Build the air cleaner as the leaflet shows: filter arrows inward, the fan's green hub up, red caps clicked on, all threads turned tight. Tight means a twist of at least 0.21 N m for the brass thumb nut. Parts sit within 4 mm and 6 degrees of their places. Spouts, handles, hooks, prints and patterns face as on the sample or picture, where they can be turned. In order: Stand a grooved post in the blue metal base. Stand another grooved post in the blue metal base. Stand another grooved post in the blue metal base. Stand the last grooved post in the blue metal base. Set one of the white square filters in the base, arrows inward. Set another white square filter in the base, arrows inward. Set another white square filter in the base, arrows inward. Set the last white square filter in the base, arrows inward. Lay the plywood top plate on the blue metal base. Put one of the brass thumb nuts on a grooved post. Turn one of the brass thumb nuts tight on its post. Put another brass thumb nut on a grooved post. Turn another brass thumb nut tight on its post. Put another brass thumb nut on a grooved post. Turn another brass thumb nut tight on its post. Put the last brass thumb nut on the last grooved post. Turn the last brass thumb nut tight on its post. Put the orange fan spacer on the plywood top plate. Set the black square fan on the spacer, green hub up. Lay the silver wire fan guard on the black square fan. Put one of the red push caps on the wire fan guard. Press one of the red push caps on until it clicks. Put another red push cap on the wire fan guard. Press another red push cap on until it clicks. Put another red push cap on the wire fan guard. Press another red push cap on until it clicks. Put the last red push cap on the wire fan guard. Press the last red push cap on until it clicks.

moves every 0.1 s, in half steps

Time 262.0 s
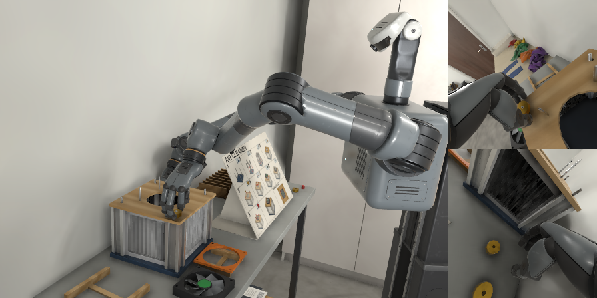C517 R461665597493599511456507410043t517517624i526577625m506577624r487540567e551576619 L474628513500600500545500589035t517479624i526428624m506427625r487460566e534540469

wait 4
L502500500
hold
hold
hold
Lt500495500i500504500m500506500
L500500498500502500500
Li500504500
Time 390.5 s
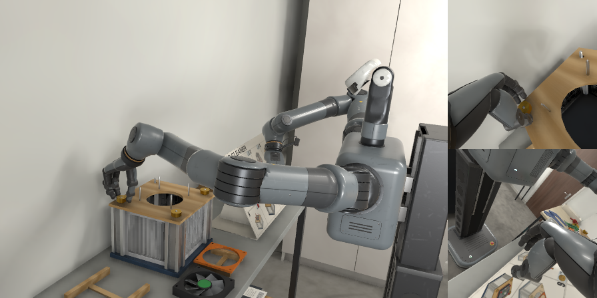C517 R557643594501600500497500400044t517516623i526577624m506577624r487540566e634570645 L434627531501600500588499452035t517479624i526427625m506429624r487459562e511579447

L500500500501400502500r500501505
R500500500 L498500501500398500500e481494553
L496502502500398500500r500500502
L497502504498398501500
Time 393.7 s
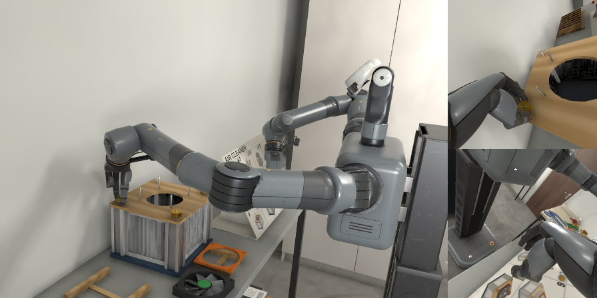C517 R557643594501600500497500400044t517516623i526577624m506577624r487540566e634570645 L434628531500600500527500404022t518473624i525435625m506436625r487459557e509584451

L498500496500592500500t499490497r500499499
L499500498500578500500
L501500497498544501500
hold
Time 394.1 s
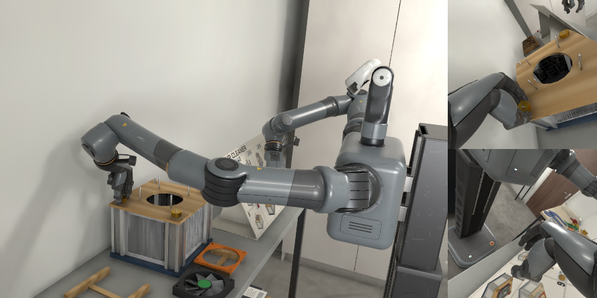C517 R557643594501600500497500400044t517516623i526577624m506577624r487540566e634570645 L434628531500600501482501402022t517473623i525435624m506436624r487458557e504587467

hold
L499498498499498498500t500492498i500505499m500505498r500499500
L499496498500490500500t500497499i500502499m500502499
L499494498498456501500t500501500i500499500m500501500r500501500
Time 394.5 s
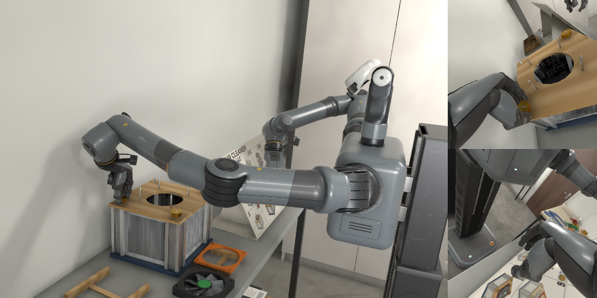C517 R557643594501600500497500400044t517516623i526577624m506577624r487540566e634570645 L434628531500600500489500401023t517474623i525434624m506436624r486457557e504587466

L499494498500422500500t500501500m500499500r500501500
L504494498502408499500t500502500i500498500m500498500e529476411
L504496500502408499500t501502500i500498500m500497500
L502498504500408500500t501504500i500496500m500496499
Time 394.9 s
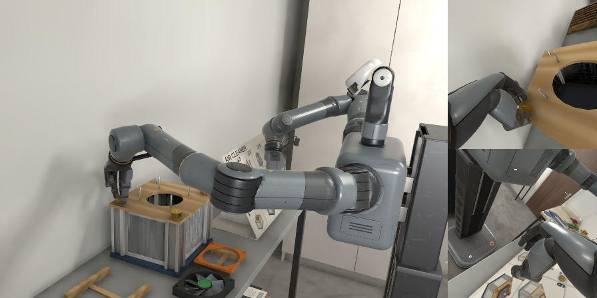C517 R557643594501600500498500400044t517516623i526577624m506577624r487540566e634570645 L434627531501600500554499416028t517476623i526431625m506432625r487458557e509583449

L500500504500408500500t500502500i500496500
L501502502501406502500m500496500r500500502
L501502502501404502500i500499500r500501505
L499500503500400500500t500501500r500502506e487490537
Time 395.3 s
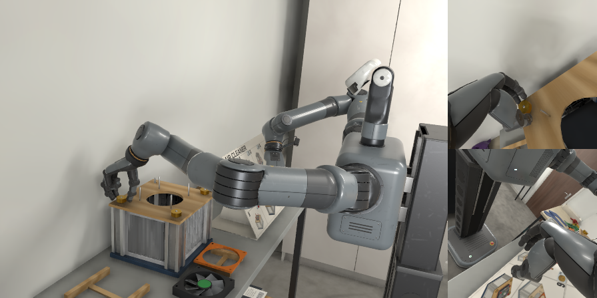C517 R557643594501600500498500400044t517516623i526577624m506577624r487540566e634570645 L434628531501600500596499471033t517478623i526428625m506429625r487459560e510580448

L497500504500398500500r500502506
L497502504500398500500r500500505
L499504503500400500500r500500504
L500504500497400499500e483500594
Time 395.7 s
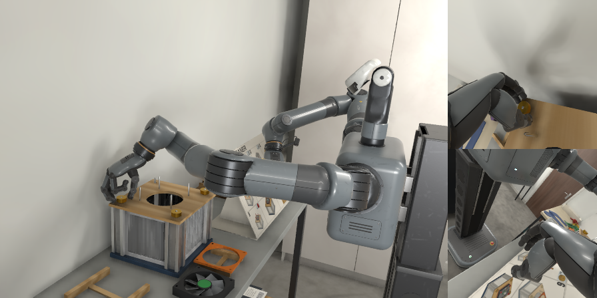C517 R557643594501600500497500400044t517516623i526577624m506577624r487540566e634570645 L434628532500600501589499545034t517479623i526428625m506428625r487460566e506580462

L499504498497398499500
L500502500497424499500
L503502501499466498500
hold
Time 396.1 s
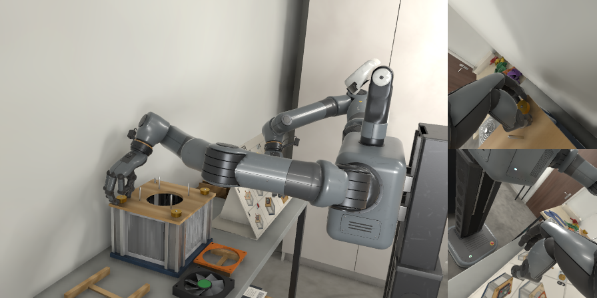C517 R557643595501600500497500400044t517516623i526577624m506577624r487540566e634569645 L434628532500600500562500579034t517479623i526428625m506428625r487460566e504581478

hold
hold
hold
hold
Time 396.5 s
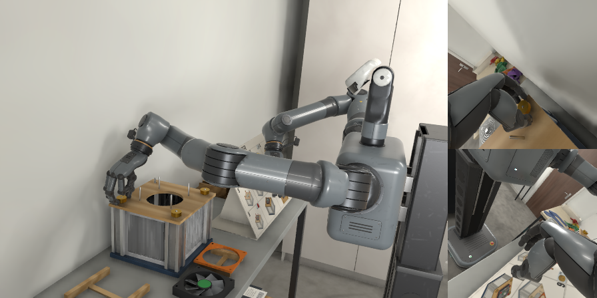C517 R557643594501600500498500400044t517516623i526577624m506577624r487540566e634569645 L434628531500600500562500579034t517479623i526428625m506428625r487460566e504581478

L500500504
hold
L500498500
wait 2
Lt500498500i500503500m500503500
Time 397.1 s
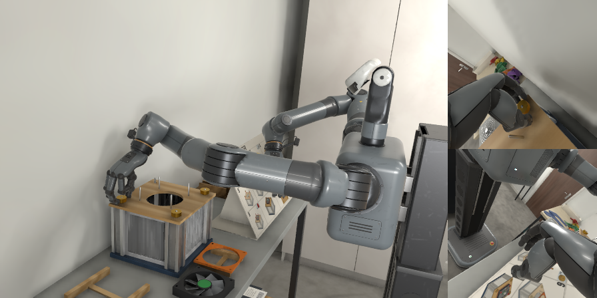C517 R557643594501600500497500400044t517516623i526577624m506577624r487540566e634569645 L434628532501600500562500579034t517479623i526428625m506428625r487460566e504581478

Lt500496500i500505500m500505500
L500500500500502500500m500505500
Lt500497501i500505500m500505500
L500500500500502500500t500497501i500505500m500500499
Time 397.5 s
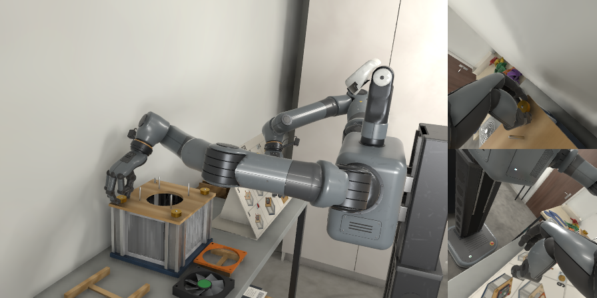C517 R557643594501600500497500400044t517516623i526577624m506577624r487540566e634569645 L434628532501600500563500578025t517475624i525433625m506433625r487460566e504581478

L500500500500508500500t500497500i500505500
L501500502500540500500t500499500i500501500m500501500
L503500501500576500500t500495499i500503499m500504500e508488419
L504500498501594502500t500492498i500504499m500507499r500500497
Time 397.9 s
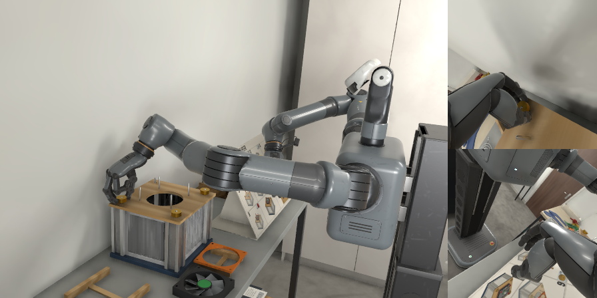C517 R557643594501600500497500400044t517516623i526577624m506577624r487540566e634570645 L434628532501600500588500548023t517473624i525436625m506432625r487460566e505580469

L504500498501600502500t500490497i500505498m500508497
L502500499500600500500t500490497i500505498r500500497
L502498499500600500500r500500497e521498432
L501498497500600500500m500506498r500500497
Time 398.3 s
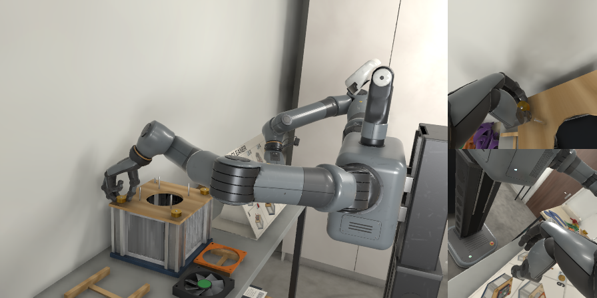C517 R557643594501600500497500400044t517516623i526577624m506577624r487540566e634570645 L434629532501600499597499475020t518472623i525437624m506434624r487460562e509580452

L501498497502600499500r500500497
L498498496503596501500r500500497
L496498497503590501500
L496498497500588500500i500504499r500499498
